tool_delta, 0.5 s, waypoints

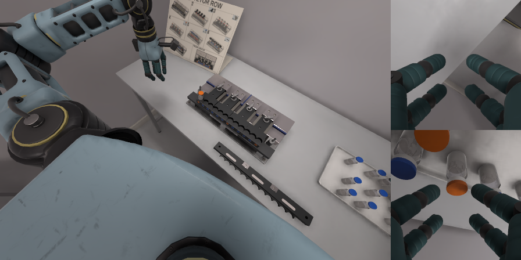R 723 478 50, 11 88 46, -97 0 23, 30, tips 18 -23 131, 19 23 131, -19 23 131, -19 -23 131. L -142 356 414, 0 100 0, -7 0 -100, 20, tips 19 18 131, 19 -18 131, -19 -18 131, -19 18 131. Base. Camera 551, 0 90 44, 100 0 0

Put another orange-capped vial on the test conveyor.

R503500509500500500500i500500500m500500500r500500500 L500501500500500500499i500500501m500500500r500500500 B500500500
